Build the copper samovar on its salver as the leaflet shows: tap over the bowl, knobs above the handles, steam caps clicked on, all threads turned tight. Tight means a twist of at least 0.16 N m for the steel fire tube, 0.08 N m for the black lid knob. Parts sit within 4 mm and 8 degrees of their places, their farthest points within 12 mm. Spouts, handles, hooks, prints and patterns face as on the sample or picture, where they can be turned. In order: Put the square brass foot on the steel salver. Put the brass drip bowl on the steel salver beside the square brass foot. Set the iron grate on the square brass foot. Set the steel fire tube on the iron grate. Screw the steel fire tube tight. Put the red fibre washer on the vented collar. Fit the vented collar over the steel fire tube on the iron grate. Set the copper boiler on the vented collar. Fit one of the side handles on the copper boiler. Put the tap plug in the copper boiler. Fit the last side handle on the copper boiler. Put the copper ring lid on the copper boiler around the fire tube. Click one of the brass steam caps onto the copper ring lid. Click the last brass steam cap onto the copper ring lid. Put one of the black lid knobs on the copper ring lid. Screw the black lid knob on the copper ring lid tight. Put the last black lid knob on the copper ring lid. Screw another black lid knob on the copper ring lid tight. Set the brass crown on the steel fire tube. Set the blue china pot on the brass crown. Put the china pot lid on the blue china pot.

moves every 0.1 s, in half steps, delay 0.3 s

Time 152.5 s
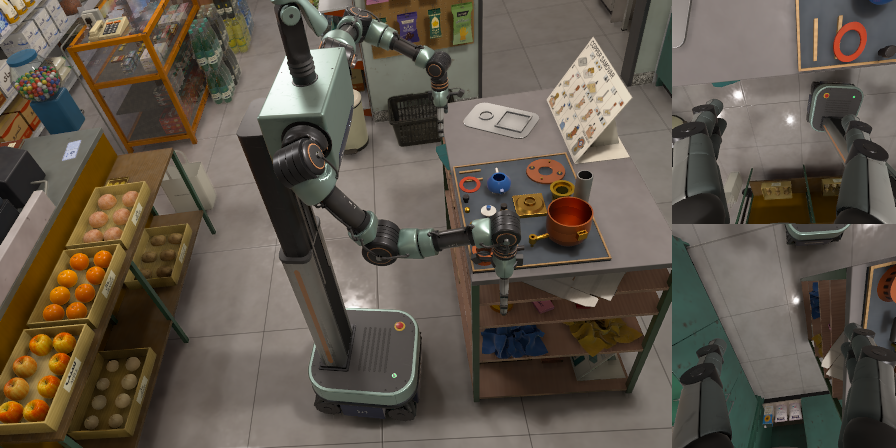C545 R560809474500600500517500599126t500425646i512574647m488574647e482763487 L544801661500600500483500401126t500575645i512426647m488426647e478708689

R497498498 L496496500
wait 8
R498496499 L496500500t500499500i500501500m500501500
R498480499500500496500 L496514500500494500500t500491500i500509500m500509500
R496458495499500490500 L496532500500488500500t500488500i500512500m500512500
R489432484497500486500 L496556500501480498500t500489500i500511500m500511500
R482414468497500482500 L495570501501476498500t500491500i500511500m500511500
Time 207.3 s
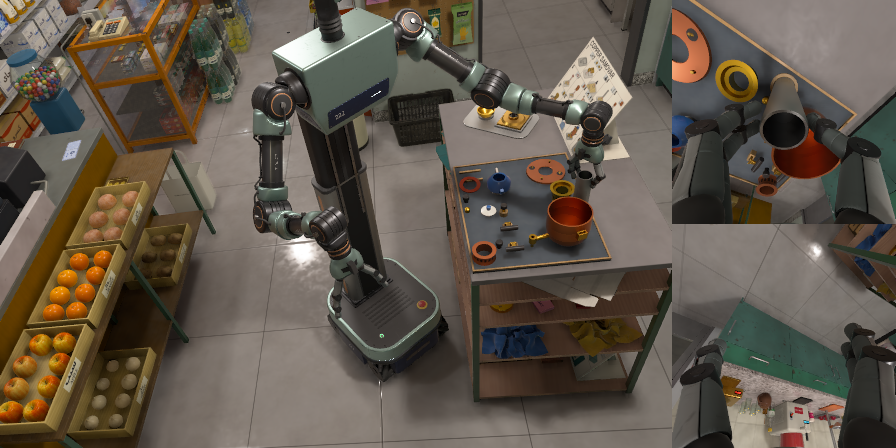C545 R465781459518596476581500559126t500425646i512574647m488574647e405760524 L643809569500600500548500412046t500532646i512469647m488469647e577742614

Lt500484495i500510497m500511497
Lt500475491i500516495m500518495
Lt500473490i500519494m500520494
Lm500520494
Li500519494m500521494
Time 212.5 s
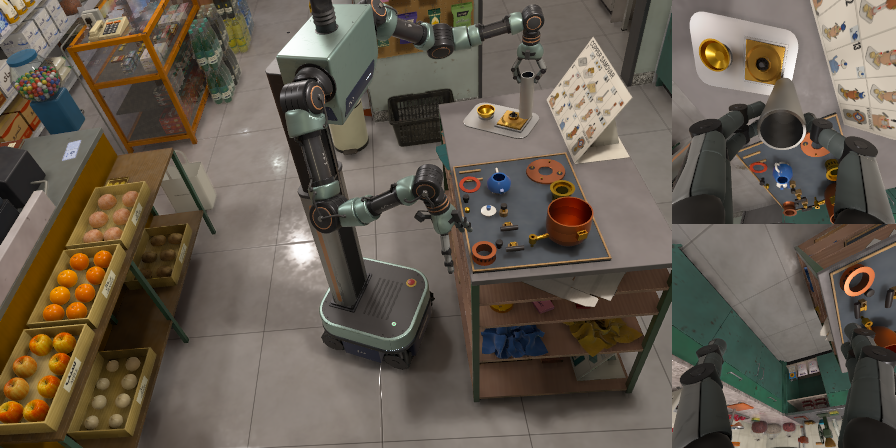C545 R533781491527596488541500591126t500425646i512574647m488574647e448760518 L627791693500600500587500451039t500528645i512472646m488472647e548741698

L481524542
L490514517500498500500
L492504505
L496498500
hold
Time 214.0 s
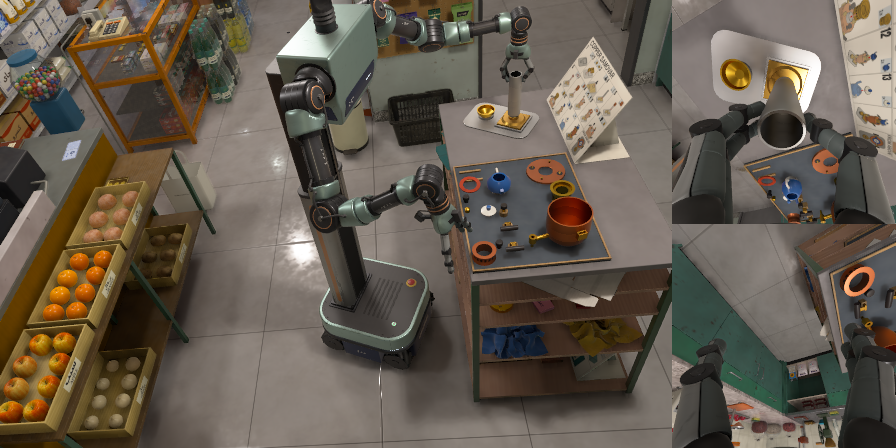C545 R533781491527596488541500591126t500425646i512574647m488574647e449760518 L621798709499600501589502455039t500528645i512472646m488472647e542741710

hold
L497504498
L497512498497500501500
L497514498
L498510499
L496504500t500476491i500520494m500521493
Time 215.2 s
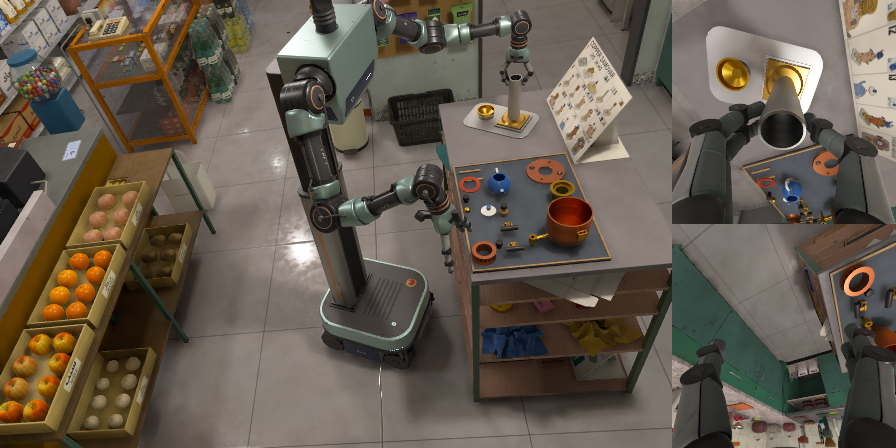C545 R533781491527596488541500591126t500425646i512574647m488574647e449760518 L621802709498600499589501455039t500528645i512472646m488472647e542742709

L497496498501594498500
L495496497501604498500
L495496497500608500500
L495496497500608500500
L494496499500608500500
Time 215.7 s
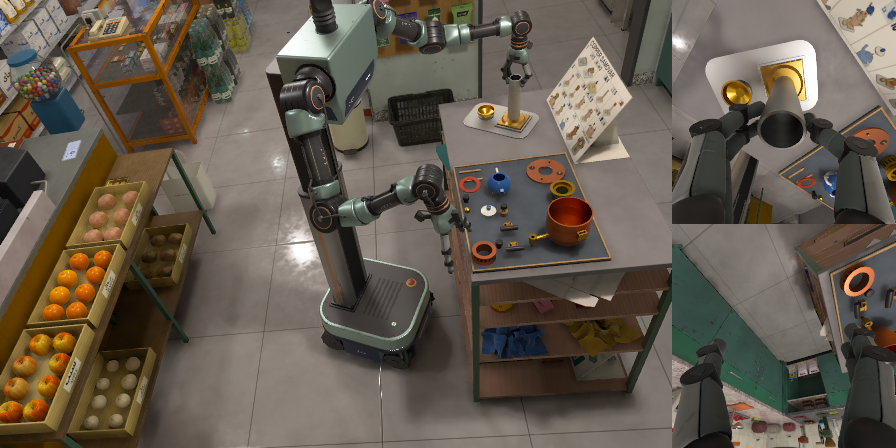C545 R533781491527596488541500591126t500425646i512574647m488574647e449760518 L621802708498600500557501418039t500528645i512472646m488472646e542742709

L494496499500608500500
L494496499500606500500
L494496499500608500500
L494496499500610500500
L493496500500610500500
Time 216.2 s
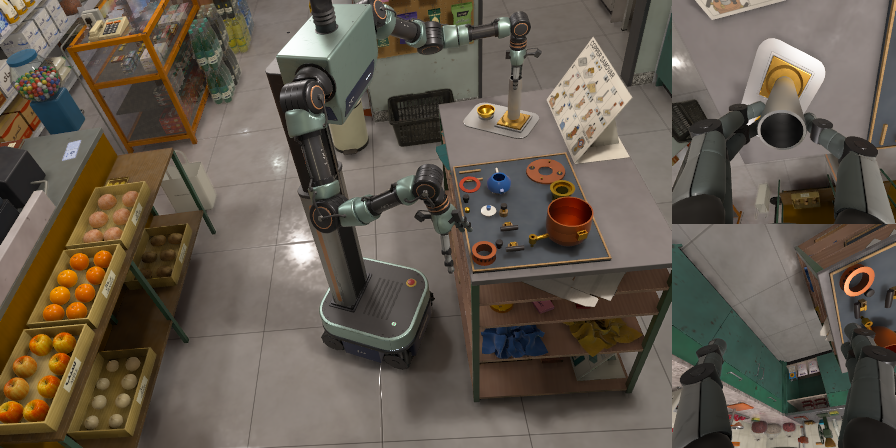C545 R533781491527596488541500591126t500425646i512574647m488574647e449760518 L620802708499600502474501404039t500528645i512472646m488472646e541743709

L495496501500608500500
L495496501500608500500
L495496501500606500500
L495496501500606500500
L495496501500608500500
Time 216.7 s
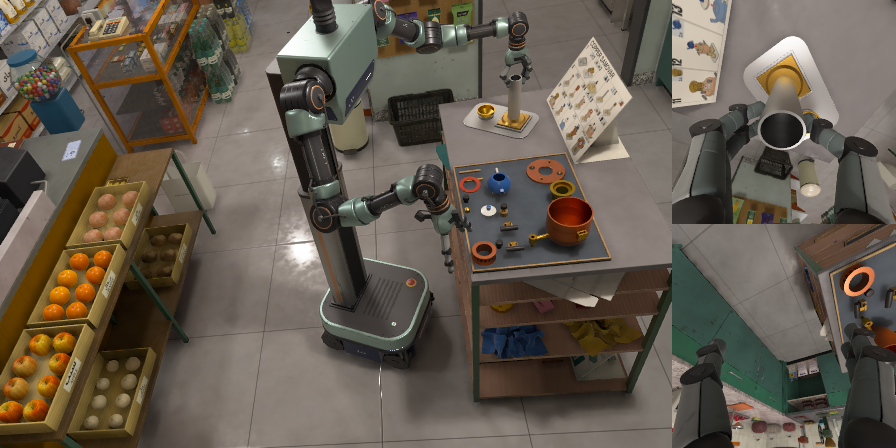C545 R533781491527596488541500591126t500425646i512574647m488574647e449760518 L620802708501600501403501477039t500528645i512472646m488472646e539743711

L495496501500608500500
L496496502500608500500
L497496501500608500500
L497496501500610500500
L497496501501608498500
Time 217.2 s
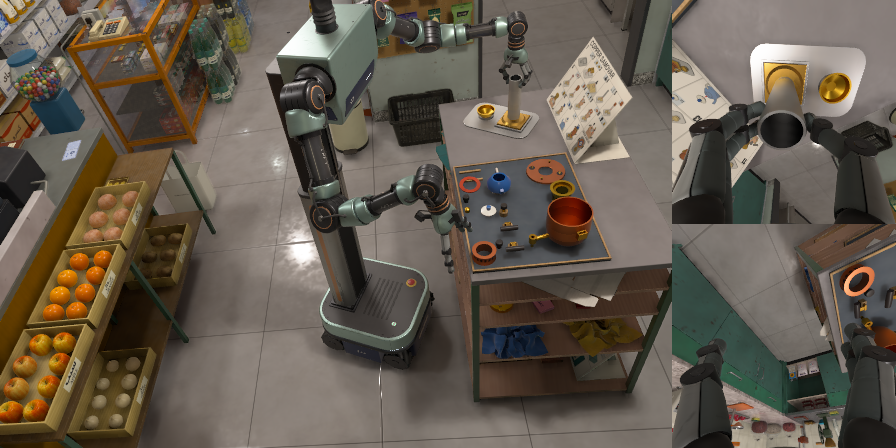C545 R533781491527596488541500591126t500425646i512574647m488574647e449760518 L620802709502600500426501567039t500528645i512472646m488472646e539742712

L497496501501608498500
L497496501500608500500
L498496499500608500500
L498496499500608500500
L498496499500610500500
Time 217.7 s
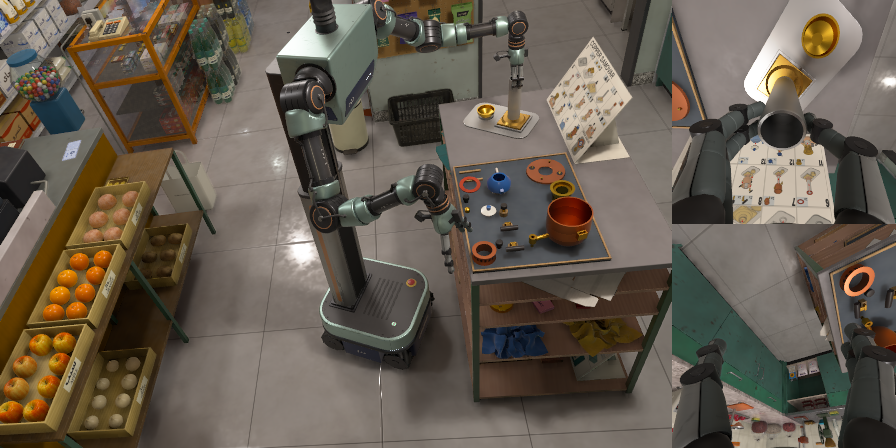C545 R533781491527596488541500591126t500425646i512574647m488574647e449760518 L620802709501600499515501599039t500528645i512472646m488472646e539742712

L498496499500608500500
L498496499501600498500
L497496498501564498500
L496496500500524500500
hold
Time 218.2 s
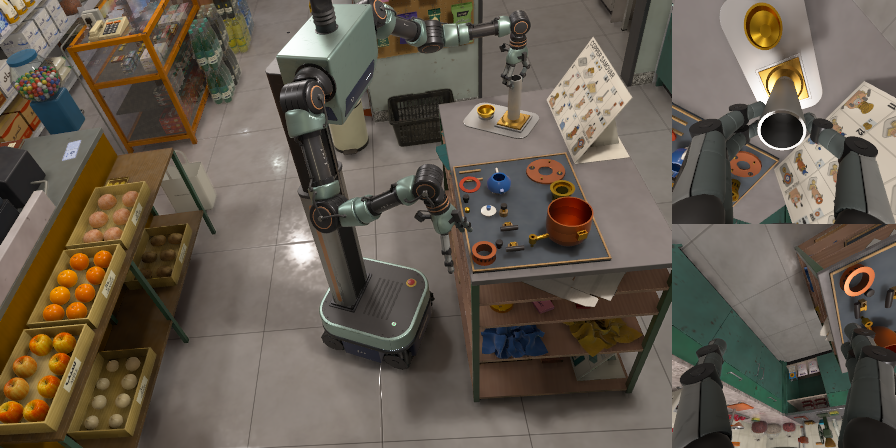C545 R533781491527596488541500591126t500425646i512574647m488574647e449760518 L621802709499600498590502544039t500528645i512472646m488472646e541742710

hold
Lt500481495i500515496m500516496
L496498500500498500500t500494499i500505499m500505499
L496498500500494500500t500501500i500499500m500499500
L497498501500488500500t500502500i500498500m500498500
L497498501500476500500t500503500i500497500m500497500
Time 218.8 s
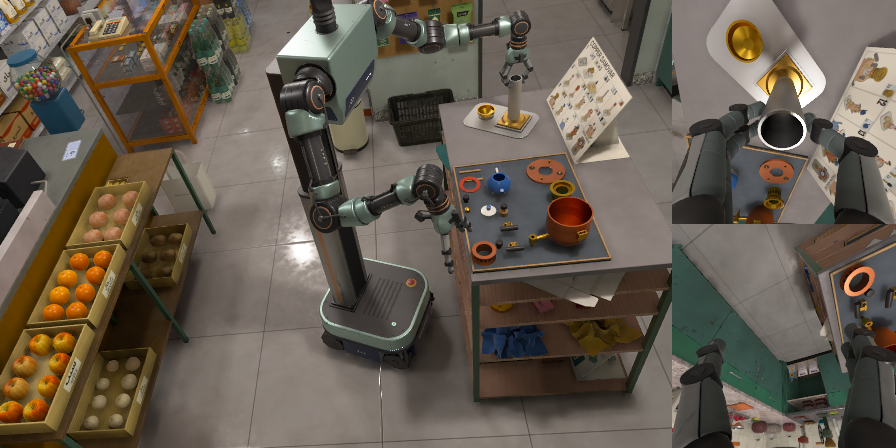C545 R533781491527596488541500591126t500425646i512574647m488574647e449760518 L621802709499600499599502516039t500528645i512472646m488472646e541742710

L497498501500462500500t500503500i500496500m500496500
L496498500501434498500t500506500i500494500m500494500
L496496500501408498500m500496500
L496496500500394500500
L496496500500392500500t500501500
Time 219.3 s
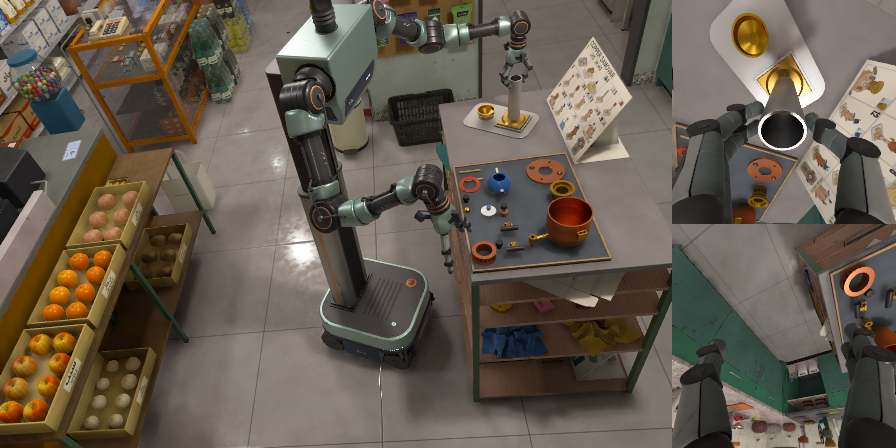C545 R533781491527596488541500591126t500425646i512574647m488574647e449760518 L620803709499600499594502533046t500532646i512469647m488469647e541742710

L496498500500390500500
L496498500500392500500
L496498500500394500500
L495498497500392500500
L497498498500392500500
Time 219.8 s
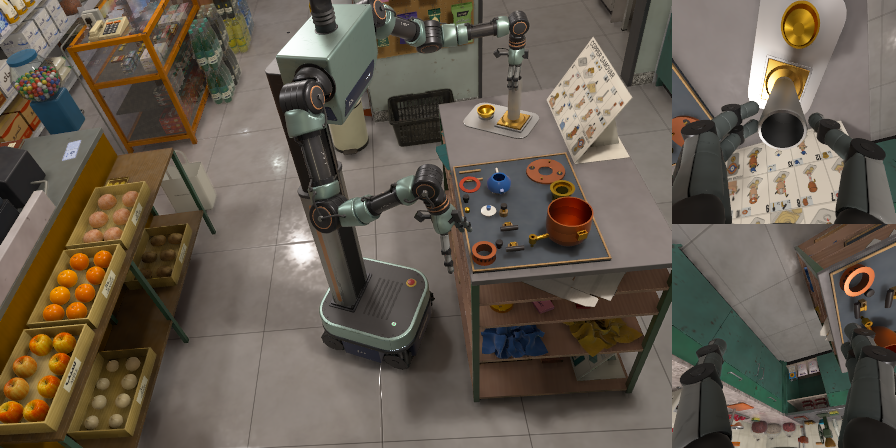C545 R533781491527596488541500591126t500425646i512574647m488574647e449760518 L620802709500600499531501595055t500537646i512465646m488465647e540742711

L497496498500392500500
L497496498500392500500
L497498498500390500500
L498498499500394500500
L498496499500394500500
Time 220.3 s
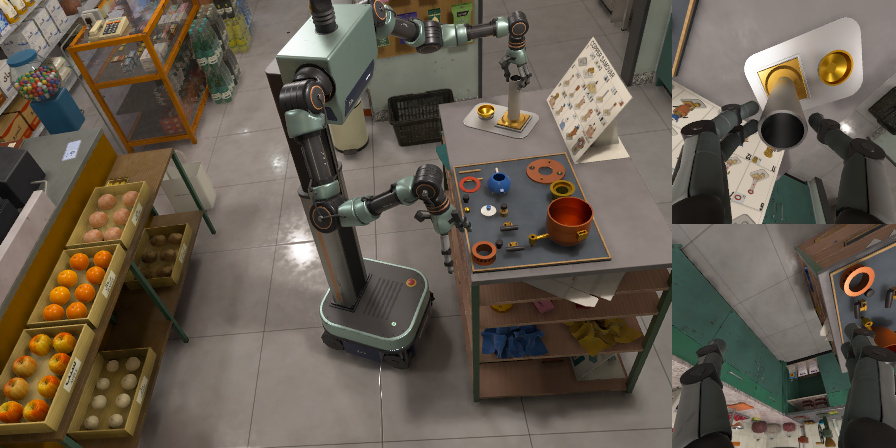C545 R533781491527596488541500591126t500425646i512574647m488574647e449760518 L620802709501600500440501580055t500537646i512465646m488465647e540742711

L497496501500392500500
L497498501500394500500
L498498499500392500500
L497498498500390500500
L498498499500394500500
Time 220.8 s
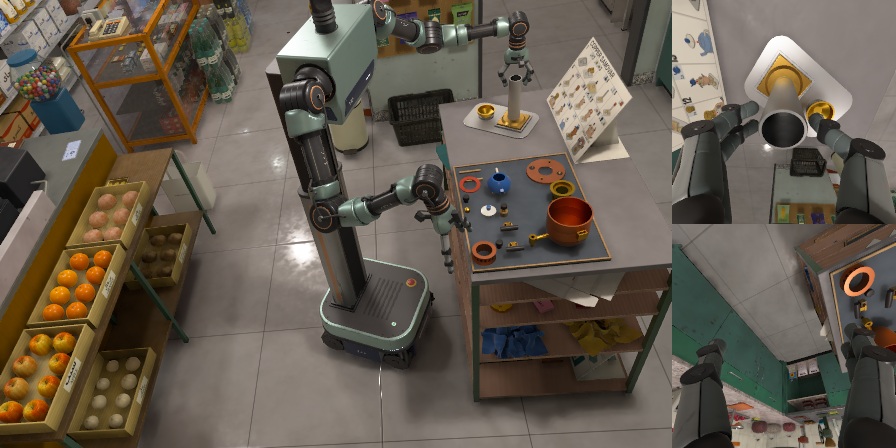C545 R533781491527596488541500591126t500425646i512574647m488574647e449760518 L620802708500600500400500504055t500537646i512465646m488465647e540742710

L497498501500394500500
L497496501498394499500
L497496501498392499500
L497496501500392500500
L497498501500392500500
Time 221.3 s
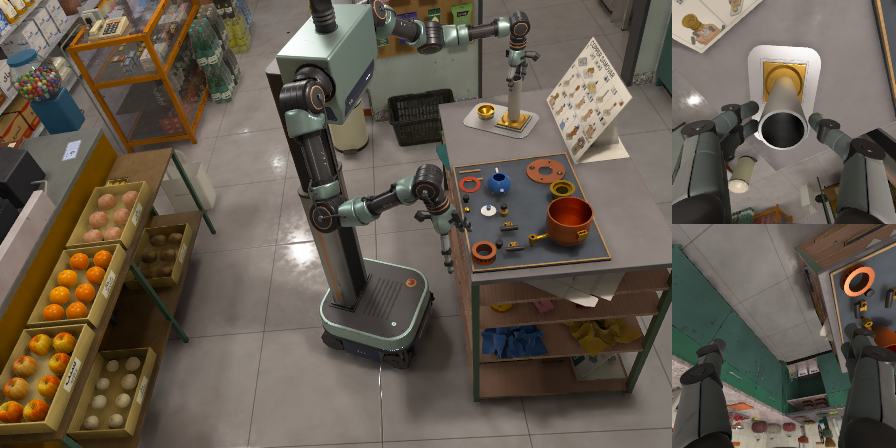C545 R533781491527596488541500591126t500425646i512574647m488574647e449760518 L620803708499600500449500414055t500537646i512465646m488465647e541742710

L498498499500392500500
L497498501500400500500
L496498500500436500500
L496496500501474498500
L497496501
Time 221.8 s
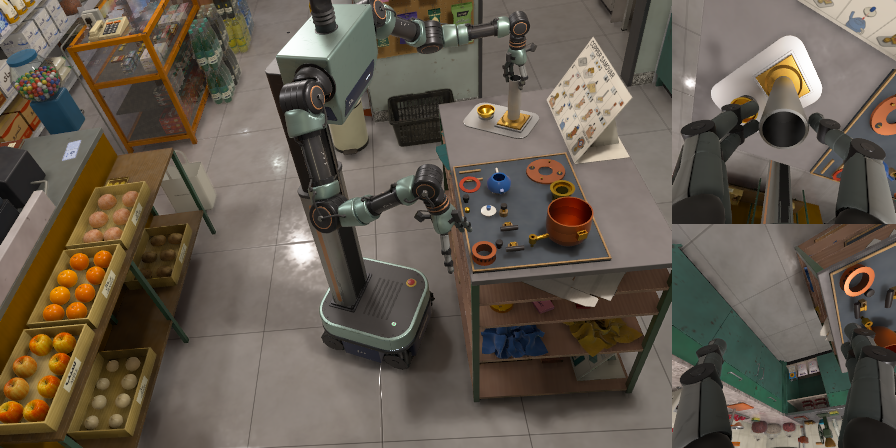C545 R533781491527596488541500591126t500425646i512574647m488574647e449760518 L620802708500600499543500410055t500537646i512465646m488465647e540742710

L497498501
Lt500496500i500504500m500504500
L497498498500502500500t500495500i500505500m500505500
L498496499500504500500t500495500m500505500
L497496501500506500500t500495500i500505500m500505500
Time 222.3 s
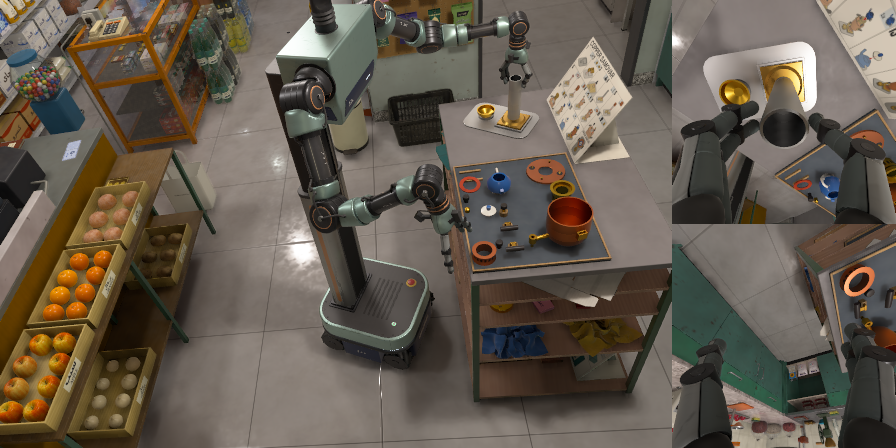C545 R533781491527596488541500591126t500425646i512574647m488574647e449760518 L620802709500600500567499426055t500537646i512465646m488465647e540742710

L496496500500510500500t500495500i500505500m500505500
L496496500500524500500t500498500i500505500m500505500
L496498500500540500500i500501500m500501500
L497498501500566500500t500489497i500507498m500507498
L497498501500592500500t500479493i500514496m500514496
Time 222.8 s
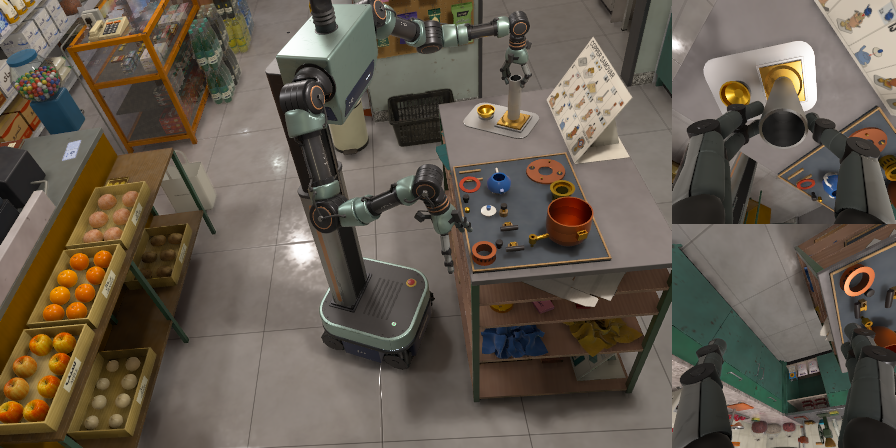C545 R533781491527596488541500591126t500425646i512574647m488574647e449760518 L620802708500600500564500423043t500531646i512471647m488471647e540742710

L497498501500606500500t500473490i500519494m500519494
L497496501500608500500
L496496502500608500500i500519495
L496496502500608500500
L497496501500610500500
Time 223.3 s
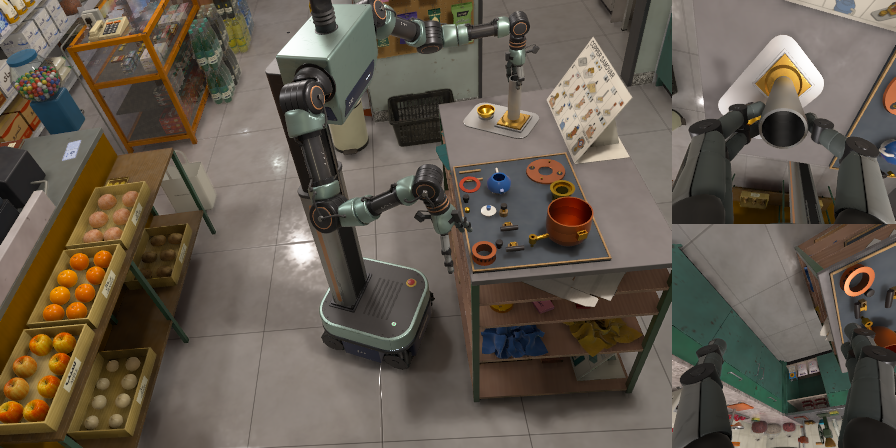C545 R533781491527596488541500591126t500425646i512574647m488574647e449760518 L620802708500600500504500400039t500529645i512472646m488473646e540742710

L497496501500610500500
L497496501498608499500
L497496501498608499500
L497496501500608500500
L497496501500608500500
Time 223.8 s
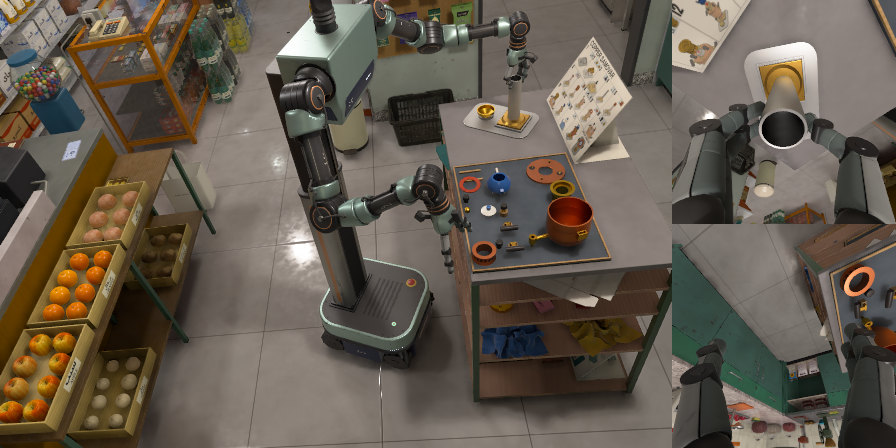C545 R533781491527596488541500591126t500425646i512574647m488574647e449760518 L620803708499600500419500442039t500529645i512472646m488473646e540742710

L497496501500608500500
L497496501500608500500
L497496501500608500500
L497496501500608500500
L497496501500608500500
